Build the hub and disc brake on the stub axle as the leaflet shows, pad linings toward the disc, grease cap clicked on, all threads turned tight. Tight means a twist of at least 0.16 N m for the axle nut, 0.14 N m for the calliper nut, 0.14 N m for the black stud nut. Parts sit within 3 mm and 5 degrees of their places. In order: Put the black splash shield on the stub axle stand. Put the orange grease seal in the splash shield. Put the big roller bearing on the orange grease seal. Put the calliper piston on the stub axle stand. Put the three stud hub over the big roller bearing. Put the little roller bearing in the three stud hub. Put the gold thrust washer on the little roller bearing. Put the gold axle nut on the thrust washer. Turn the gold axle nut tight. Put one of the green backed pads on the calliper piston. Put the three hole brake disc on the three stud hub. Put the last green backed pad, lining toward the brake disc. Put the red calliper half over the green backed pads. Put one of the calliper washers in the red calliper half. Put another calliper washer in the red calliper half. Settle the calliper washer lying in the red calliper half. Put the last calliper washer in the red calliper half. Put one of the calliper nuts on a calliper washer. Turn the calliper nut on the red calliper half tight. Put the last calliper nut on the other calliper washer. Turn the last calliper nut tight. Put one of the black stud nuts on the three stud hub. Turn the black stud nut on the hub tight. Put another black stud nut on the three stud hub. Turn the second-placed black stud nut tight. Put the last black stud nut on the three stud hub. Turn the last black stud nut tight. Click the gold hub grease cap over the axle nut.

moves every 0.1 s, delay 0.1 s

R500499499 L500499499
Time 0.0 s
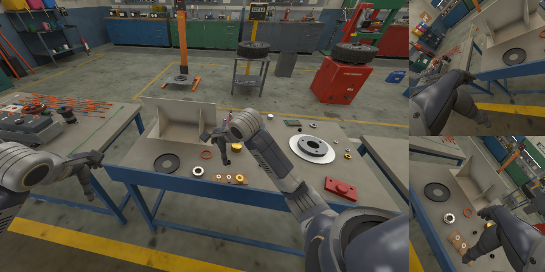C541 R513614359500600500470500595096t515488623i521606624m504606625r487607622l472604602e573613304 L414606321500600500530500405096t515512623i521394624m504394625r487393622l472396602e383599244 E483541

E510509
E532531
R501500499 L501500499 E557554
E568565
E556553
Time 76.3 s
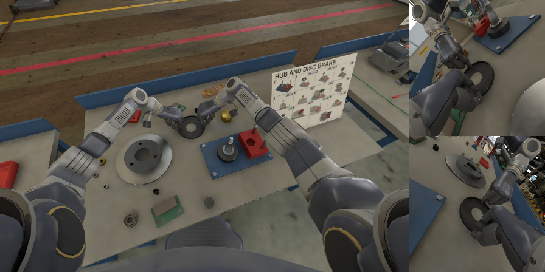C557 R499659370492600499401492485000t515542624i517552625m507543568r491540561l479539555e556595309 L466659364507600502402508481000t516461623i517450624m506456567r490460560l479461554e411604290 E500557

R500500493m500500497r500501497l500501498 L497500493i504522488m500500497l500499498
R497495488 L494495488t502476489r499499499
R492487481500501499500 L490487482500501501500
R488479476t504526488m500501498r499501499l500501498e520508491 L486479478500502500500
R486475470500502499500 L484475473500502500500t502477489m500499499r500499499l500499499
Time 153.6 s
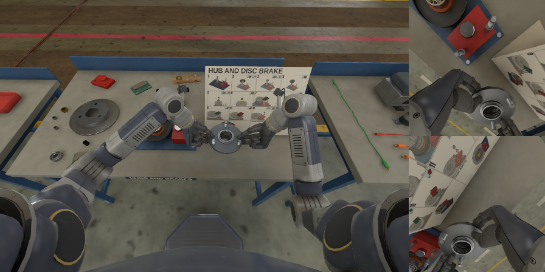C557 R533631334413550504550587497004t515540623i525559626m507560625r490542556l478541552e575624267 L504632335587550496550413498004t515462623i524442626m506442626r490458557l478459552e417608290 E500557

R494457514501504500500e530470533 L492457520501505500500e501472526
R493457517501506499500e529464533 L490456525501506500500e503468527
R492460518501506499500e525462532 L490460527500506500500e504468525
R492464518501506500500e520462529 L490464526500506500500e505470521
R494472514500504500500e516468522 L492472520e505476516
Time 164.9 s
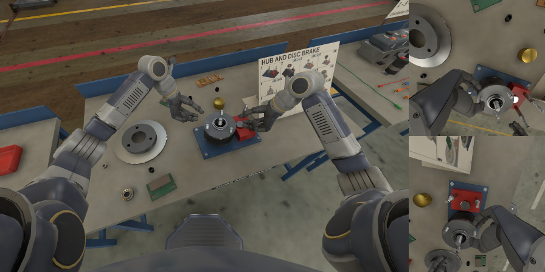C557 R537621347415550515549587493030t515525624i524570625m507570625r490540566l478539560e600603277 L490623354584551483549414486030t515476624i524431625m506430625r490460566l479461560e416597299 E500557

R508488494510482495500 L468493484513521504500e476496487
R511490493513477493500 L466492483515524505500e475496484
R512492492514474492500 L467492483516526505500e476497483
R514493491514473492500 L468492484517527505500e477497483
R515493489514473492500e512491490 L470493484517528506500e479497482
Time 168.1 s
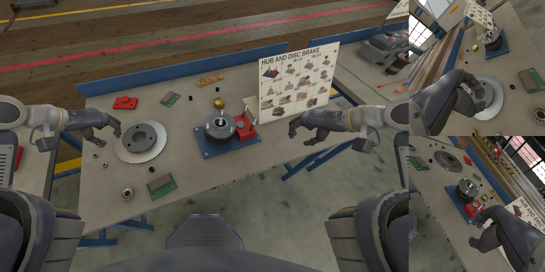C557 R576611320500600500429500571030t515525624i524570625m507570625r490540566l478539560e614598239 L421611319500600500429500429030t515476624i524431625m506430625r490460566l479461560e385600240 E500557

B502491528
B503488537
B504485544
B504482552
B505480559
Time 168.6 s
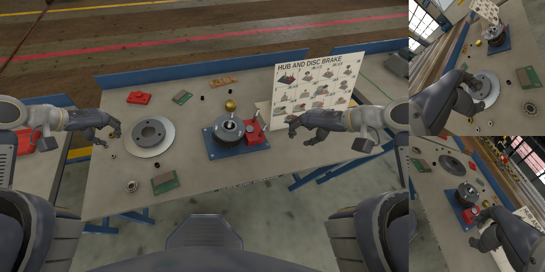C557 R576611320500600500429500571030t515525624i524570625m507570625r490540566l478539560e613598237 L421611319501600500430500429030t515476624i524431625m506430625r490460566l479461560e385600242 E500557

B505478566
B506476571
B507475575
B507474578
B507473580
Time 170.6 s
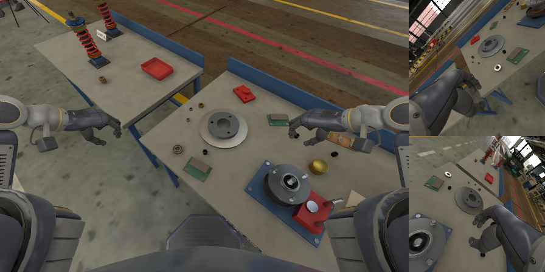C557 R576611319500600500429500571030t515525624i524570625m507570625r490540566l478539560e614598239 L421611319500600500430500429030t515476624i524431625m506430625r490460566l479461560e385600239 E500557

hold
hold
hold
hold
L508506501500501500500t500505500i500495500m500496500
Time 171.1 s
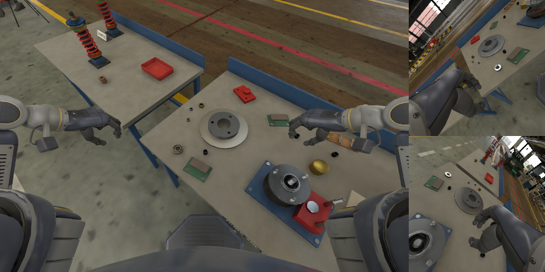C557 R576611320500600500429500571030t515525624i524570625m507570625r490540566l478539560e614598239 L421611319500600500430500429030t515476624i524431625m506430625r490460566l479461560e386600239 E500557

L516514504500503500500t500513500i500487500m500487500
L527523509500507500500t500513500i500487500m500487500
L537531512500510500500
L545537514500512500500e512514520
L549540515501514500500e512512524
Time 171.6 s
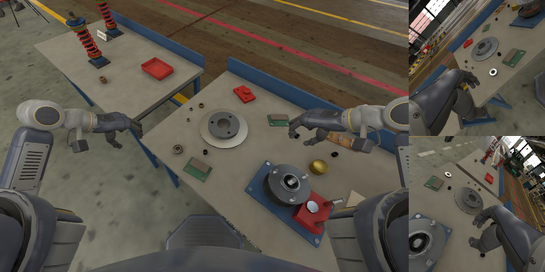C557 R576611320500600500429500571030t515525624i524570625m507570625r490540566l478539560e614598239 L435623324501600499422500438057t515489624i524417625m506417626r490460566l479461560e389605244 E500557

L550541515501515500500
L549541515501515500500
L546539514501514500500
L541535513501511500500
L531526510501507500500
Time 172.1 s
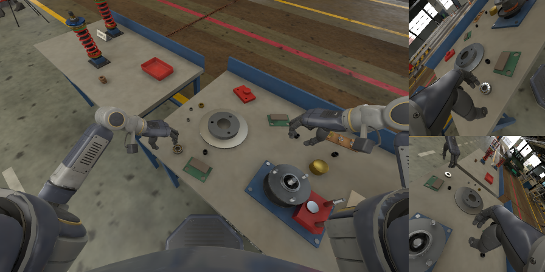C557 R576611319500600500429500571030t515525624i524570625m507570625r490540566l478539560e614598239 L461645332500600499408500461058t515490624i524417625m506416626r490460566l479461560e397611259 E500557

L520517506501504500500
L509508502501502500500
L503502500
hold
hold
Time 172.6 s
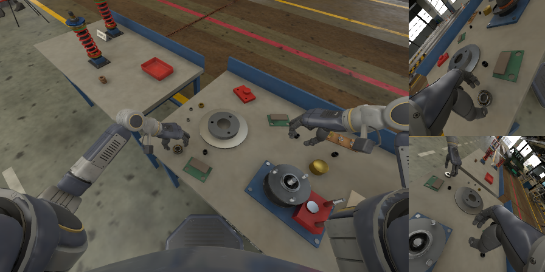C557 R576611319500600500429500571030t515525624i524570625m507570625r490540566l478539560e614598239 L468651335500600500406500466058t515490624i524417625m506416626r490460566l479461560e401613266 E500557

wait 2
L499506500
L498512500
L498515500e501501498
L499514500
L499509499
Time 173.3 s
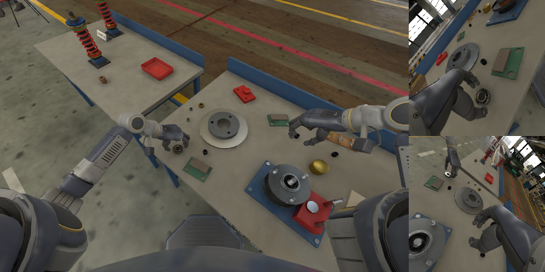C557 R576611319500600500429500571030t515525624i524570625m507570625r490540566l478539560e614598239 L468655335500600500406500466058t515490624i524417625m506416626r490460566l479461560e402614265 E500557

hold
hold
hold
L500499499t500494500i500505500m500505500
hold
Lt500494500i500505500m500505500
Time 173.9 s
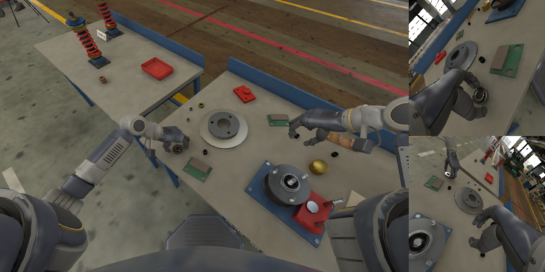C557 R576611319500600500429500571030t515525624i524570625m507570625r490540566l478539560e614598239 L468658335500600500406500466053t515487624i524420625m506419626r490460566l479461560e402614264 E500557

Lt500496500i500505500m500505500
Lt500496500i500505500m500505500
Li500505500m500505500
Lt500496500i500502500m500506500
Lt500495500i499502500m500503499
Lt501484497i499507499m500507498r500500498l500499498
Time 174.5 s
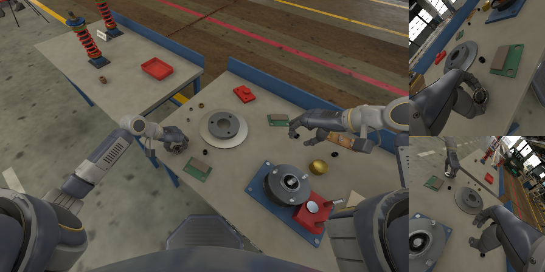C557 R576611319500600500429500571030t515525624i524570625m507570625r490540566l478539560e614598239 L468658335500600500406500466041t515482624i524426625m506426626r490460566l479461560e402614264 E500557

Lt502473493i498512497m500511495r500500497l501500497
Lt502472492i499513497m500513495l501500497
Lt502471492i499516497m500515495r500500497l501500497
Lr500500497
Lr500500497l500500498
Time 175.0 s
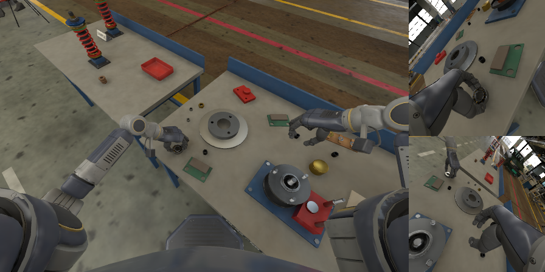C557 R576611319500600500429500571030t515525624i524570625m507570625r490540566l478539560e614598239 L468658335500600500406500466038t516480624i524427625m506427625r490460563l479461556e402614264 E500557

Li497514496r500500497l500500498
L501495498500502500500
L503488497500505500500r500499497l500499498
L512480494500509500500
L524474489500513500500
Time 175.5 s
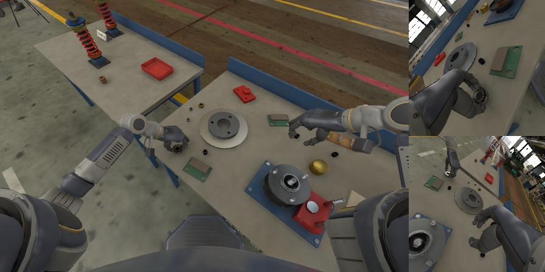C557 R576611319500600500429500571030t515525624i524570625m507570625r490540566l478539560e614598239 L469656335500600500405500469038t515480624i524428625m506427625r491460558l479460553e402613266 E500557

L537473483500515500500r499499499l500499499
L547475478500515500500
L552477475500517500500e515489536
L553478475500520499500r500499499l500499499e520486540
L553479476500522499500e528485542
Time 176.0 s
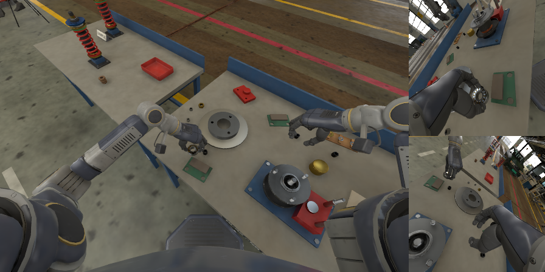C557 R576611319500600500429500571030t515525624i524570625m507570625r490540566l478539560e614598239 L490643326499600500400499497038t515480624i524428625m506427625r490458557l478459552e406608281 E500557

L553480475500523500500e535485541
L553480475500523500500e542483540
L553480475500523499500e547481536
L553479475500523499500e552479531
L553479475500523499500e557478526
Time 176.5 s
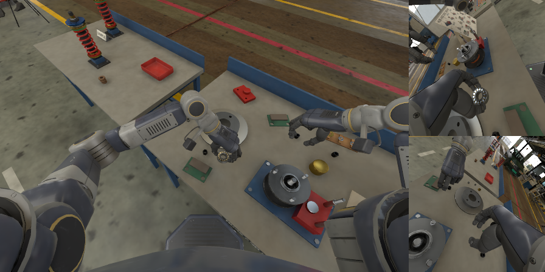C557 R576611319500600500429500571030t515525624i524570625m507570625r490540566l478539560e613598239 L519632313499600500408499539038t515480624i524428625m506427625r490458556l478458551e426599303 E500557

L553480475500523499500e561477520
L553480474500522499500e564477512
L553480474500520500500e565476504
L553481474500517500500e565475497
L551484475500515499500e562476490
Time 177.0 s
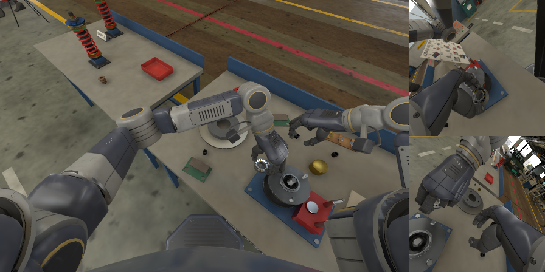C557 R576611319500600500429500571030t515525624i524570625m507570625r490540566l478539560e613598238 L548621300499600500432499573038t515480624i524428625m506427625r490458556l478458551e459586312 E500557

L546490477500515499500
L535499483500512499500
L519509490500507499500
L507511496
hold
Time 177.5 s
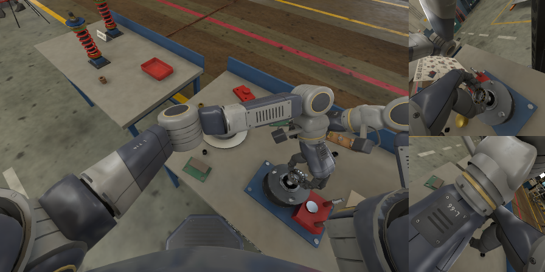C557 R576611319500600500429500571030t515525624i524570625m507570625r490540566l478539560e613598239 L569618291499600499450500587038t515480624i524428625m506427625r490458556l478458551e485577305 E500557

L499501499
L499499499501500500500
hold
L498499498501500500500
L497499498502500500500
